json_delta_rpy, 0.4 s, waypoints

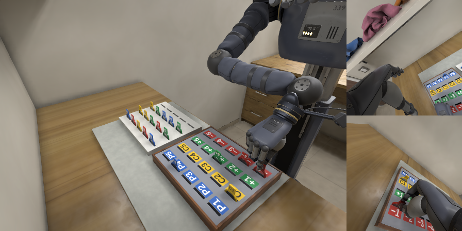R 514 80 937, 6 -1 -100, 98 -18 6, 0, tips 15 37 124, 17 52 125, 7 45 65, -10 42 57, -22 41 52. L 580 82 1328, 0 0 -100, -100 0 0, 96, tips 15 12 123, 21 -106 124, 4 -106 125, -13 -107 122, -28 -104 102. Base. Camera 917 211 1325, -52 -67 -53, -78 63 -3

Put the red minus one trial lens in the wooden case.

{"right": {"position": {"x": -0.4, "y": -0.3, "z": -4.0}, "thumb": {"thumb_x": 0.8, "thumb_y": 6.2, "thumb_z": -2.3}, "index": {"index_x": 0.8, "index_y": -6.0, "index_z": -2.6}, "middle": {"middle_x": 0.0, "middle_y": 0.1, "middle_z": 0.0}, "ring": {"ring_x": -0.1, "ring_y": 0.1, "ring_z": -0.2}, "little": {"little_x": 0.3, "little_y": 0.0, "little_z": 0.0}}, "left": {"position": {"x": 0.0, "y": -0.2, "z": 0.0}}, "base": {"forward": -0.2, "left": 0.0, "turn_left": 0.0}}
